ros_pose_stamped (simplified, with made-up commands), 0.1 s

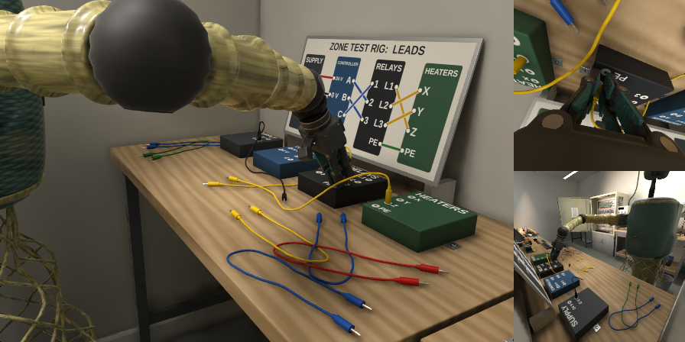R 779 -369 923, 51 8 -85, -13 99 1, 11. Base. Camera 194 -1133 1230, 42 86 -30, 90 -44 0
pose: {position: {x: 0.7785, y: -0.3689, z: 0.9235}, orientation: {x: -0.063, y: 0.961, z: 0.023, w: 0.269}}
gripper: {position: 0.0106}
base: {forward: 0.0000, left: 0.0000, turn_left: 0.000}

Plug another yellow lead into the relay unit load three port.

pose: {position: {x: 0.7783, y: -0.3682, z: 0.9240}, orientation: {x: -0.065, y: 0.981, z: 0.015, w: 0.181}}
gripper: {position: 0.0000}
base: {forward: -0.0001, left: 0.0000, turn_left: 0.000}
